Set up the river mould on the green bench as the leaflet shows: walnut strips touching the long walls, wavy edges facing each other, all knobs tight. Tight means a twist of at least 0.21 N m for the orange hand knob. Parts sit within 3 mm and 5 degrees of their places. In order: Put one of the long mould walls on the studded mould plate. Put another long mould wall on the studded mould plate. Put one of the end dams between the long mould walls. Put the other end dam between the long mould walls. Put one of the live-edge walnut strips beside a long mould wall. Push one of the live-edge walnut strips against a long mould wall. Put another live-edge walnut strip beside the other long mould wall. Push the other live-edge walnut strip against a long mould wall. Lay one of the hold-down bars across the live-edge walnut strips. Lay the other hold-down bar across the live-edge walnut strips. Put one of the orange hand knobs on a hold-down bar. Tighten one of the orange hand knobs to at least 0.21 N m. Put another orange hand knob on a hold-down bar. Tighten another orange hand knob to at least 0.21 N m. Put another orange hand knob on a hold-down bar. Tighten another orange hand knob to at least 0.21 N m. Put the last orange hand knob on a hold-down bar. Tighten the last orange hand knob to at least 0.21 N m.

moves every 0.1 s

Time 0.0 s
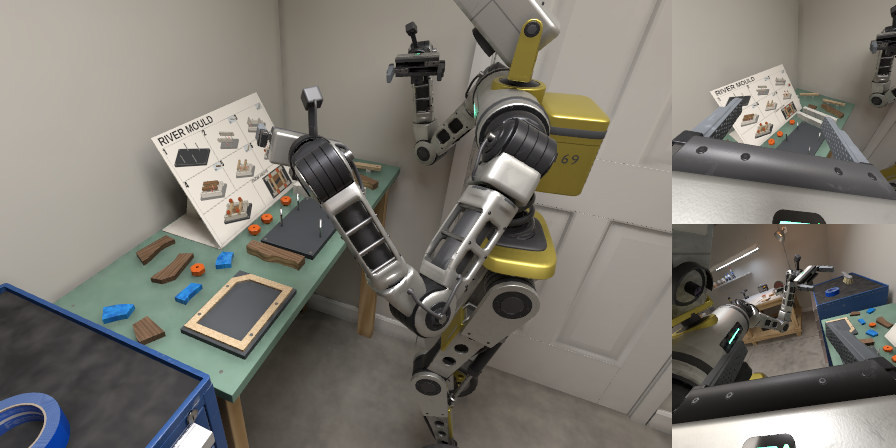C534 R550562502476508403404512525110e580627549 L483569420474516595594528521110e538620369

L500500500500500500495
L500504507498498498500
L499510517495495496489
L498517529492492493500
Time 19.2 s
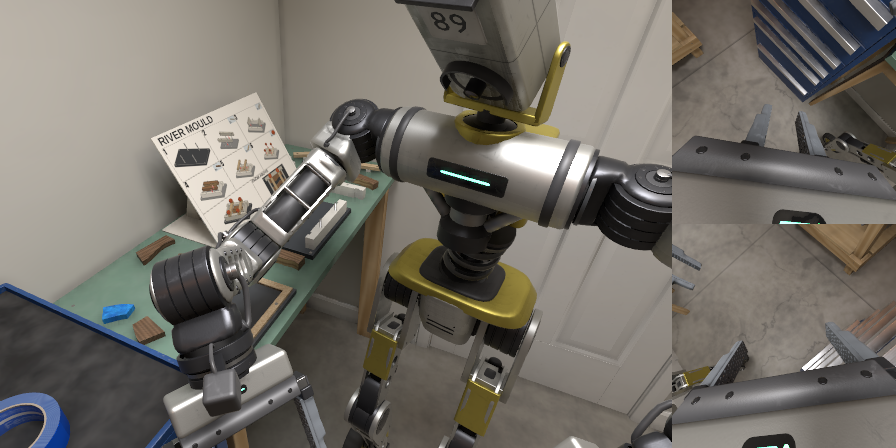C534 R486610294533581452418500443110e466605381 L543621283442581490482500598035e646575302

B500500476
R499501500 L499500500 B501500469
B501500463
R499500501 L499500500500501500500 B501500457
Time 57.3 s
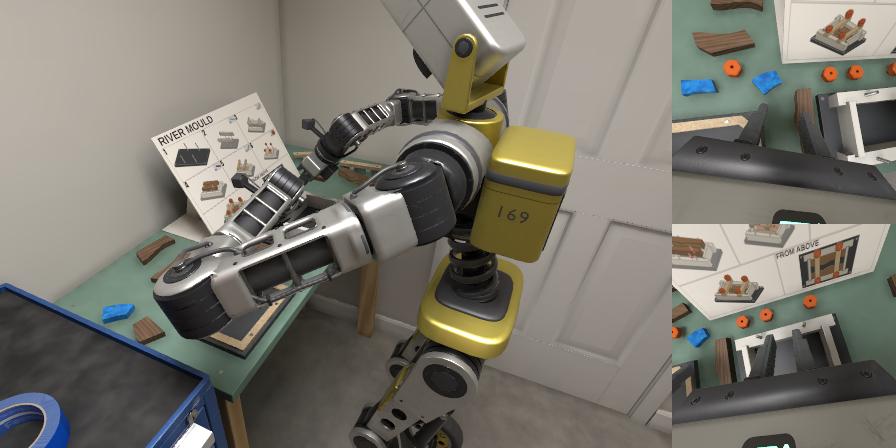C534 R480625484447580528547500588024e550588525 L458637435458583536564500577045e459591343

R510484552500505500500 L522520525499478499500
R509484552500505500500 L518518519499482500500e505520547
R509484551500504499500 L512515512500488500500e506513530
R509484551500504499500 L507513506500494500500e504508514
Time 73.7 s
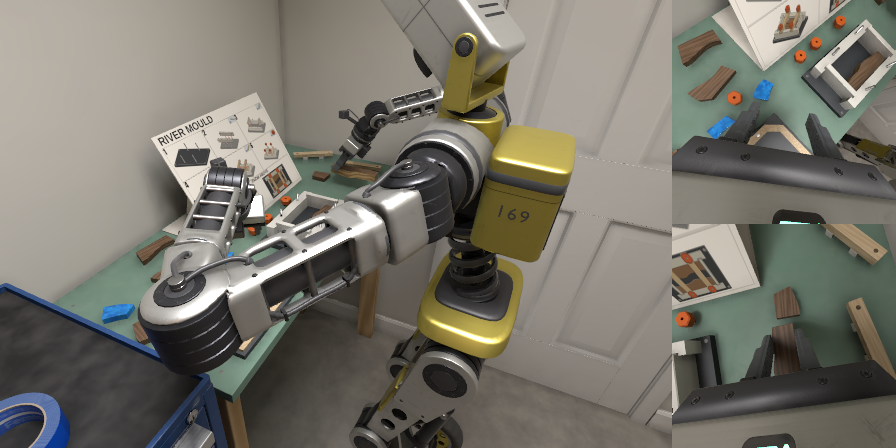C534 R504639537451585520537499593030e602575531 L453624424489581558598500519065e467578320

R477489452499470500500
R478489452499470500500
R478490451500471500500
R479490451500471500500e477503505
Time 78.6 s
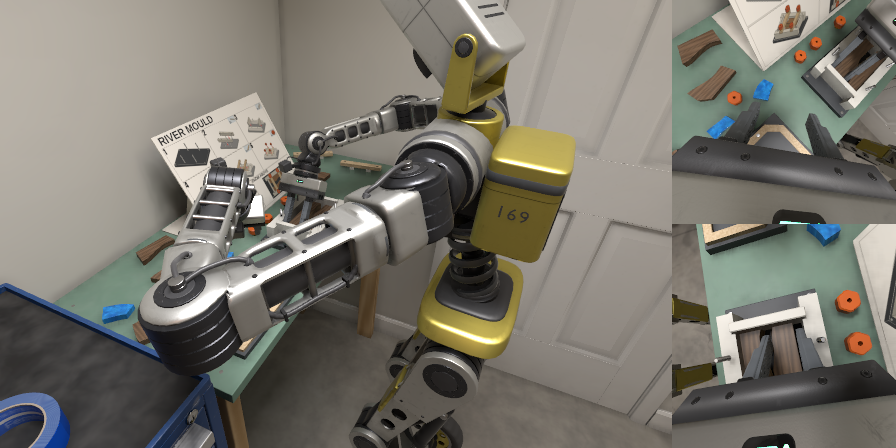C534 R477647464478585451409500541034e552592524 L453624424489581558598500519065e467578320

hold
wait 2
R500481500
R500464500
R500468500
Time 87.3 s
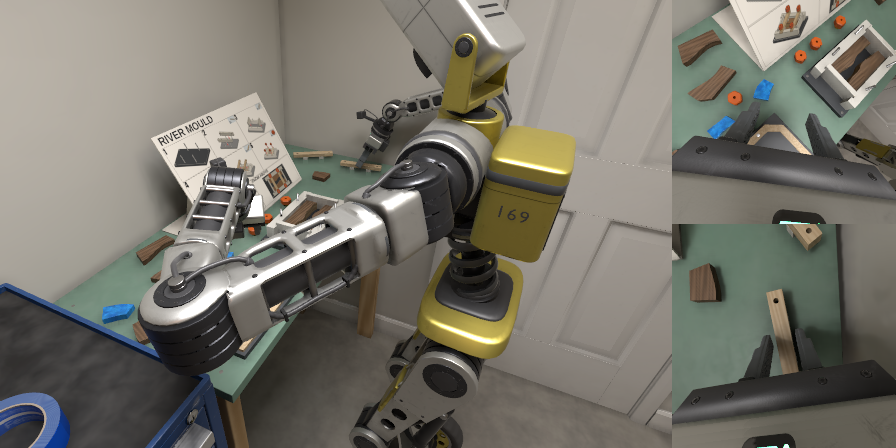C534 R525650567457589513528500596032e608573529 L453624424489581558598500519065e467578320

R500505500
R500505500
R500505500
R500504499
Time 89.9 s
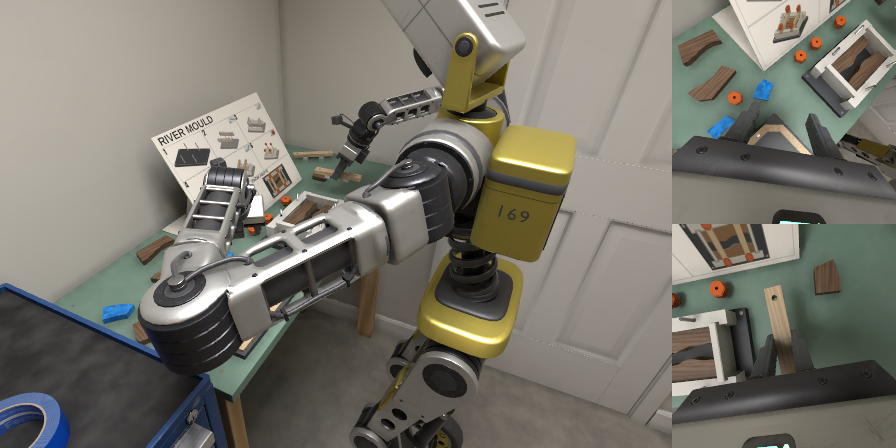C534 R503638518458589517536500593020e593578533 L453624424489581558598500519065e467578320

R478493454500502501500
R478493454500502501500e455512501
R479493456500502500500e451509498
R481495461500502499500
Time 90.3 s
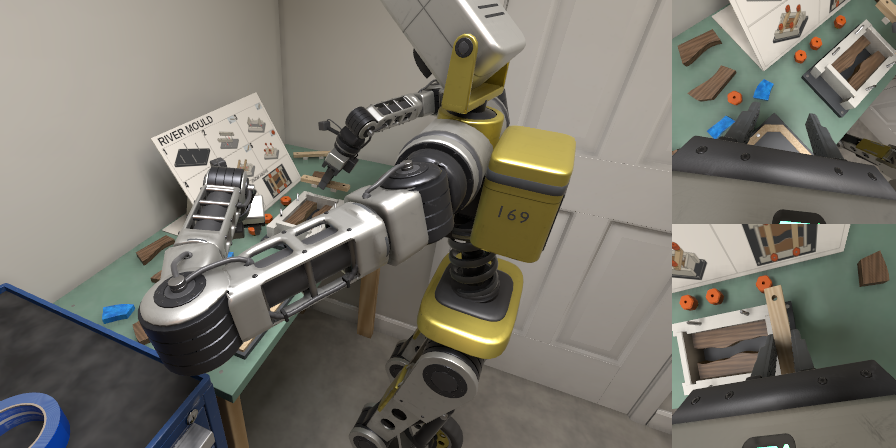C534 R494635497458589518539500592020e573583532 L453624424489581558598500519065e467578320

R485497467500502500500
R490501478
R494506488
R497506495499500500500
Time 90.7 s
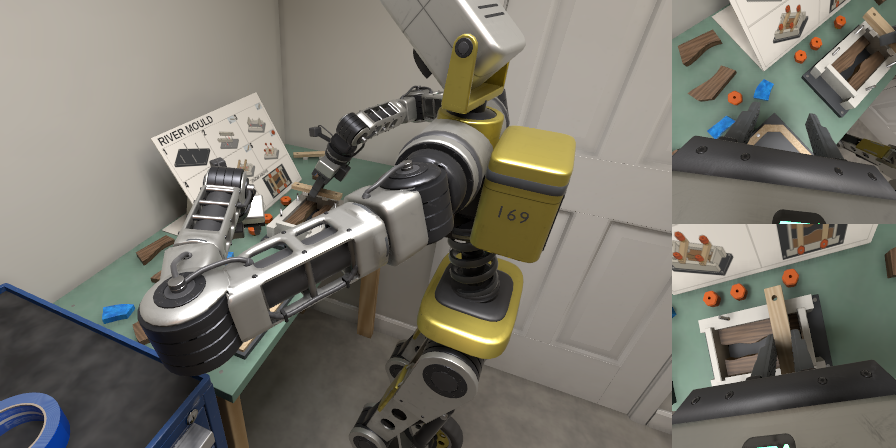C534 R490635487458589519541500591020e561587529 L453624424489581558598500519065e467578320

R500504499
R501502500500500500500
hold
hold
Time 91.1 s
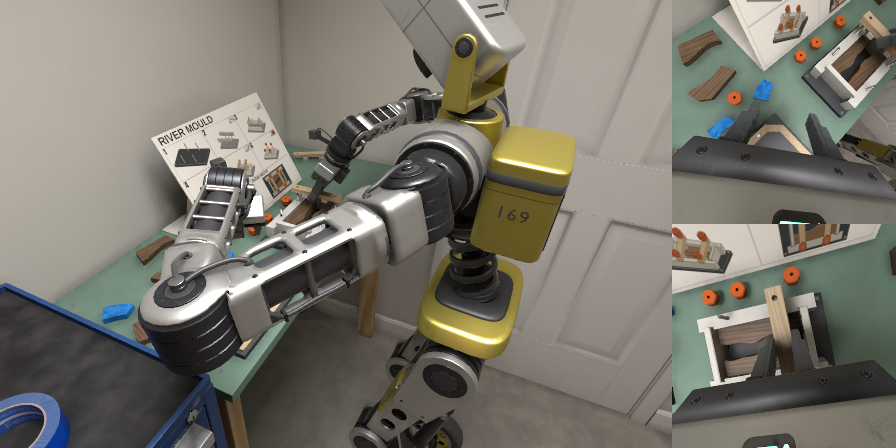C534 R490636487459589519541500591020e561588529 L453624424489581558598500519065e467578320

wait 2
R500501500
R500503500
R500505500
R500505500
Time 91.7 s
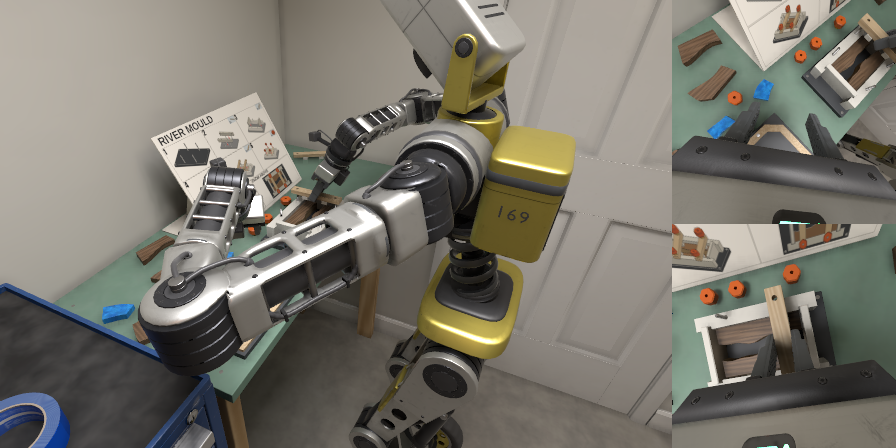C534 R490638486459589519541500591020e561588529 L453624424489581558598500519065e467578320

R500505500
R500505500
R500504500
hold
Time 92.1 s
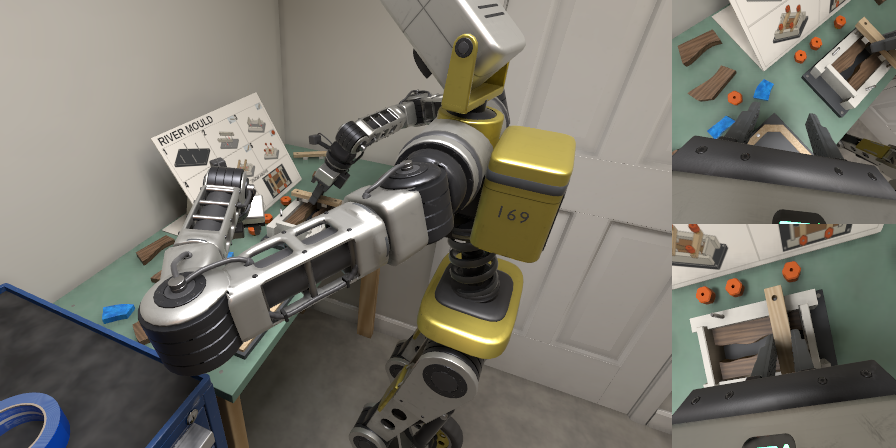C534 R490640487459589519541500591020e562589529 L453624424489581558598500519065e467578320

hold
hold
R500505500
R500509500
R500509500
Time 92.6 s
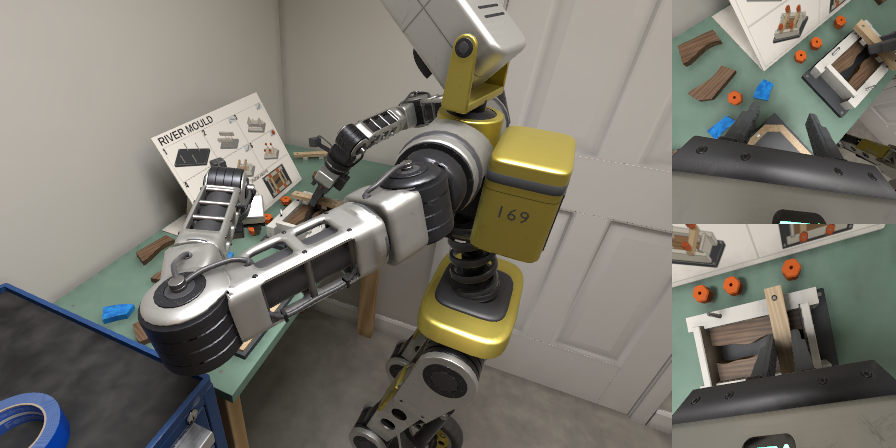C534 R490642487459589519541500591020e562590529 L453624424489581558598500519065e467578320

R500507500
hold
hold
R500500499
hold
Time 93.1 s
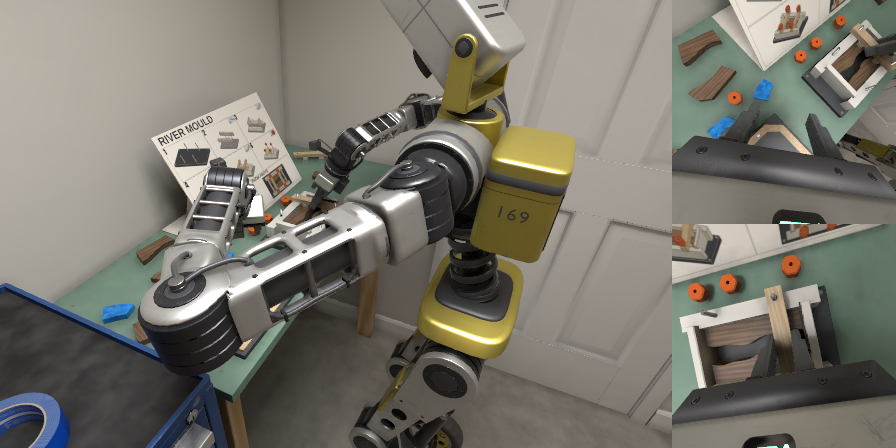C534 R489643486459589519541500591020e562591528 L453624424489581558598500519065e467578320

R501500500500500500513
hold
R500500500
hold
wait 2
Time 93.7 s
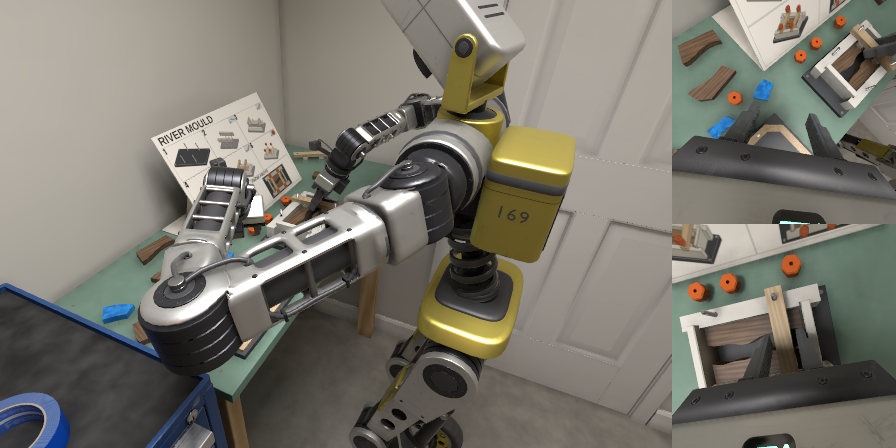C534 R490644486459589519541500591033e562591528 L453624424489581558598500519065e467578320

R500488500
R500477503
R499474518502497500500
R498478535503494499503
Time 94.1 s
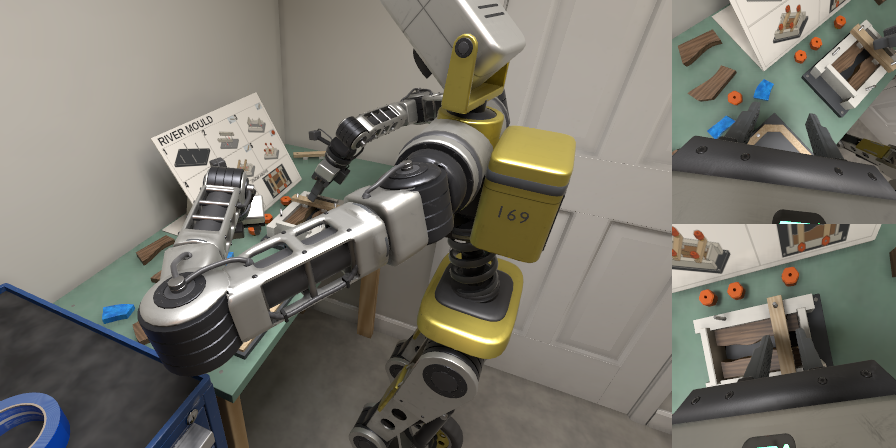C534 R489636490458589519539499592033e564587530 L452624424489581558598500519065e467578320

R499489547503493499500
R499499552504492499500e531485507
R498504553504492499500
R498505553504492499500
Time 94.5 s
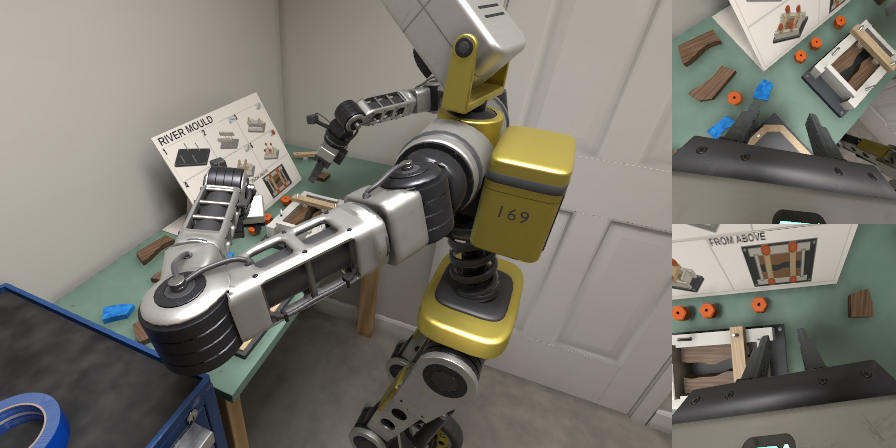C534 R488634511457588519528493596036e576581533 L453624424489581558598500519065e467578320

R498505554504491500500
R498505554505491500503
R499505553505491499500
R499505553504491499500
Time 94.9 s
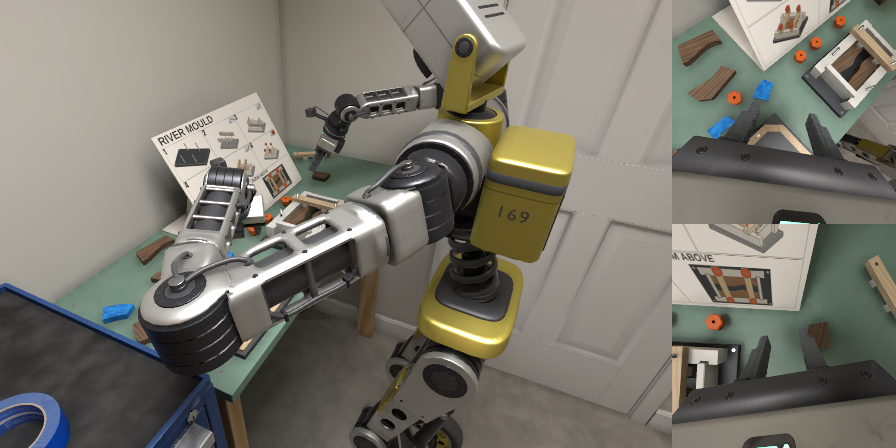C534 R486636535456588519515487598039e582579534 L453624424489581558598500519065e467578320

R498505553504492500500
R498506553505492500500
R498505553505491499500
R498505553504491499503
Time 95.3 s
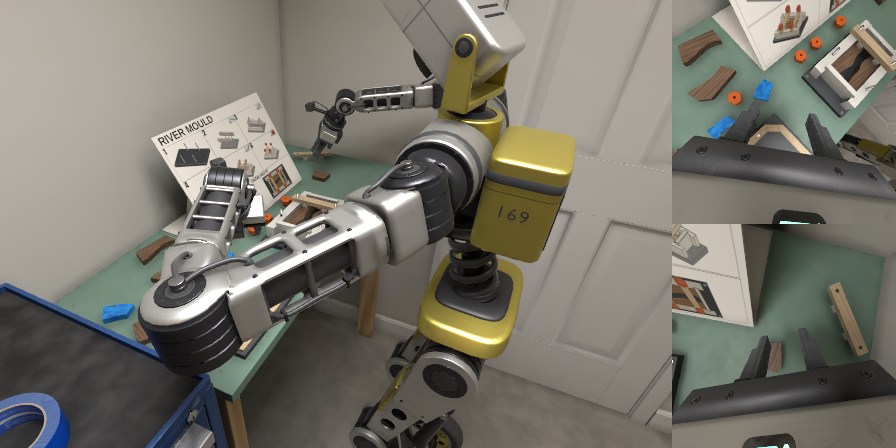C534 R485638559454587518503481598039e580580533 L453624424489581558598500519065e467578320

R498505552505491499500
R499506551505491499500
R498505546504492500500
R498506538503494500500
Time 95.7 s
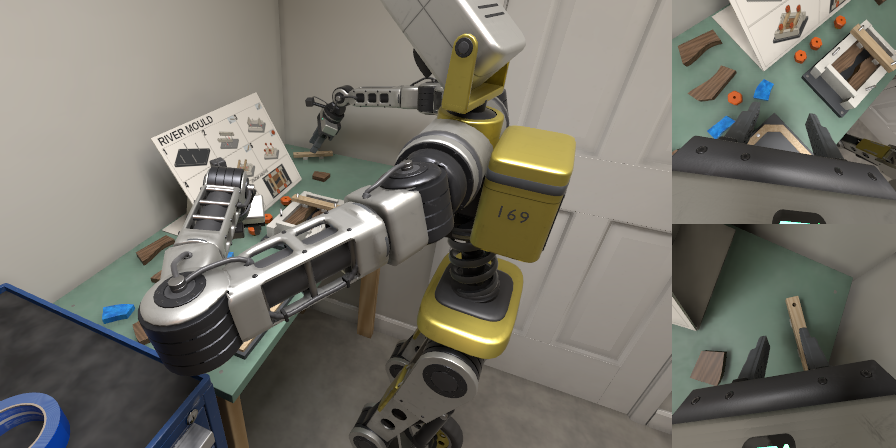C534 R484640581452586517490475596042e569583532 L453624424489581558598500519065e467578320

R499508525503496499500
R499509514
R499507506501499500500
R500504502
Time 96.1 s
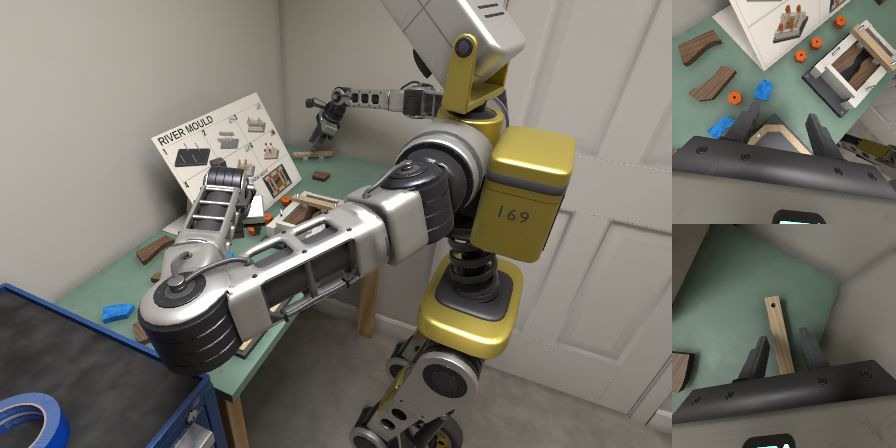C534 R483644589452586517486473595042e561585530 L453624424489581558598500519065e467578320

hold
hold
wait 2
R500502500
R500504500
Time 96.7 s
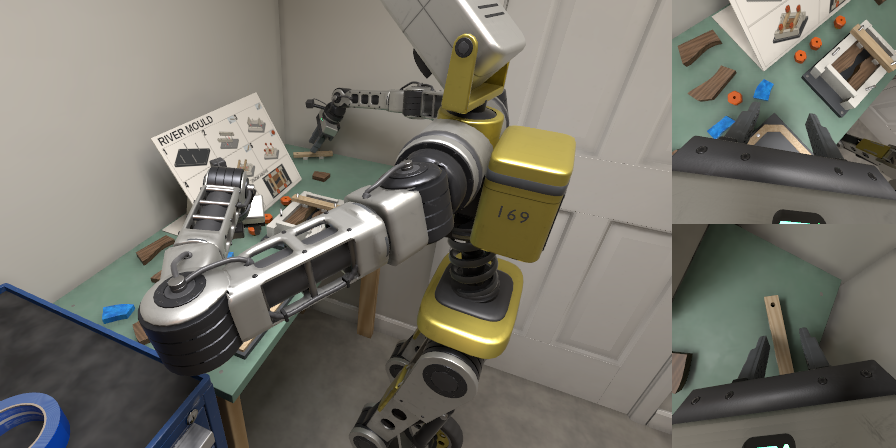C534 R483644589451586518486472595042e561585530 L453624424489581558598500519065e467578320

R499505499500500500497
R499505499
R500505500
R500505500
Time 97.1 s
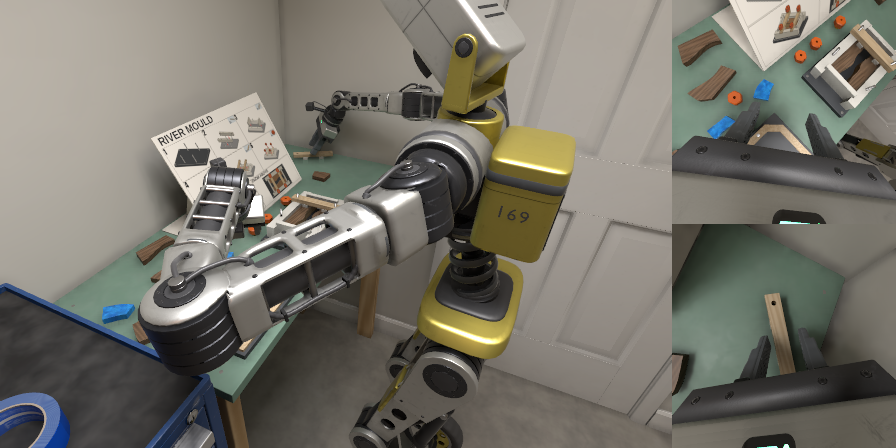C534 R483647589452586518486473595039e560586529 L453624424489581558598500519065e467578320

R500505500
R500505500
R500505500
R500506500
